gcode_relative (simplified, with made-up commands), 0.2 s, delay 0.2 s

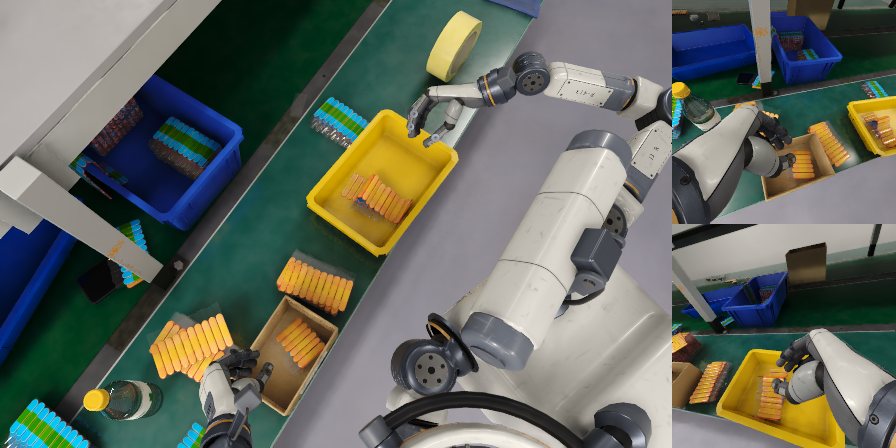R 388 -116 995, -17 72 -67, 97 23 0, 18, tips 15 30 124, 21 63 126, 4 64 125, -13 64 121, -27 66 109. L 222 379 1025, 6 -62 -79, -92 -33 19, 13, tips 15 -32 125, 21 -61 125, 4 -61 125, -13 -61 121, -27 -63 109. Camera 101 311 1796, 28 -21 -94, -61 -79 -1

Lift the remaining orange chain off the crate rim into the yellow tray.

T1 G91 G1 X-0.1 Y-0.1 Z0.4 A0.0 B0.0 C0.0 S18.6
T2 G91 G1 X0.0 Y0.0 Z0.0 A0.0 B0.0 C0.0 S13.0
